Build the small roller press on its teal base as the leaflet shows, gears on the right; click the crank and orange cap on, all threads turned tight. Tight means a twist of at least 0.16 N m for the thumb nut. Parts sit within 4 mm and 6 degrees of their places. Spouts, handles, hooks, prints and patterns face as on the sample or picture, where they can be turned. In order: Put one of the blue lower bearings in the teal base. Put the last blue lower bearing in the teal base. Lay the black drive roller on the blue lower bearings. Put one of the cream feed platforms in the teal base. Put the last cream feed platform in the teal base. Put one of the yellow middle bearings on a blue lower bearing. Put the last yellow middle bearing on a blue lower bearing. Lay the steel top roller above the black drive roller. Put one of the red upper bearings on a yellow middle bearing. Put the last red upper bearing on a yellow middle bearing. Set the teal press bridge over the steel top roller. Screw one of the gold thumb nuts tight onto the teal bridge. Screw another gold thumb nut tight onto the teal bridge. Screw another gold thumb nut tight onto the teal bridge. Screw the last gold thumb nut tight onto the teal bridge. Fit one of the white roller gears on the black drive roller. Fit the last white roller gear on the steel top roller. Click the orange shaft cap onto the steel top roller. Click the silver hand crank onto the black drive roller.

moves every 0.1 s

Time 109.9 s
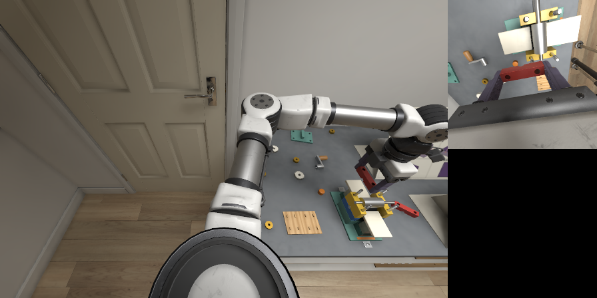C550 R613625321500600501503501400075e522572336 E500550

R544505467
R535504474500502500500
R525503482500502500500
R513501490
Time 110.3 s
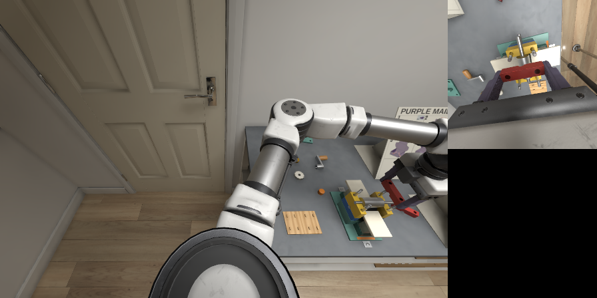C550 R626627311499600501500501400075e538572331 E500550

hold
hold
hold
hold
R502502501
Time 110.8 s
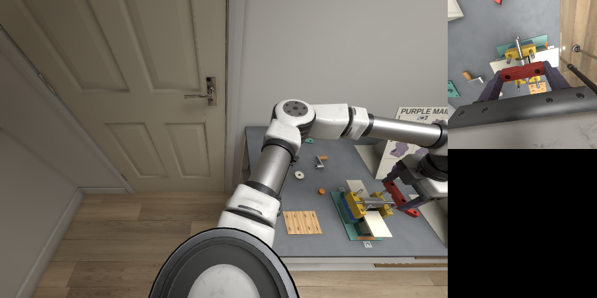C550 R627627311500600501500501400075e539572330 E500550

R504503501
R505504500
R504504500500500499500
R504504500
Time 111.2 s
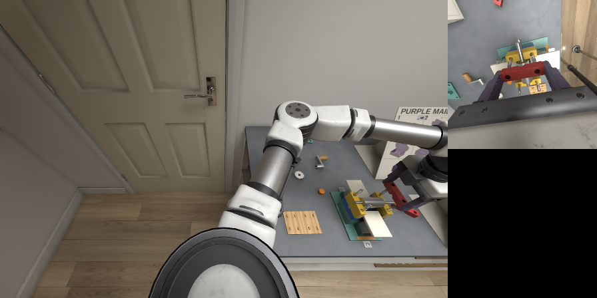C550 R628629311500600500500500400075e540573330 E500550

R503504501
R503505500
R502505500
R500505500
